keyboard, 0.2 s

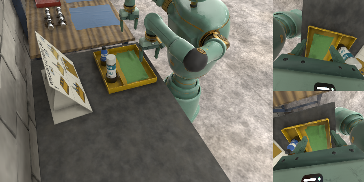R -4 682 1132, 1 100 0, 92 -1 38, 80. L 110 682 851, 0 100 0, -93 0 -38, 80. Base. Camera 1686, 5 75 66, 100 -7 0

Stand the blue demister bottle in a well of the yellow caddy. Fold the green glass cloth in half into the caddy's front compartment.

esc
